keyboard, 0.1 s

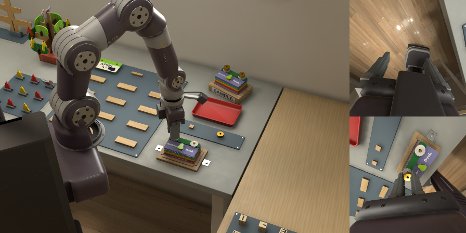R -35 1162 1164, 0 100 0, 25 0 -97, 20. L -814 1135 1231, 0 100 0, 94 0 35, 94. Base. Camera 1235, -2 69 73, 100 3 0

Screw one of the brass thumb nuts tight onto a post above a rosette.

R> f2 x6
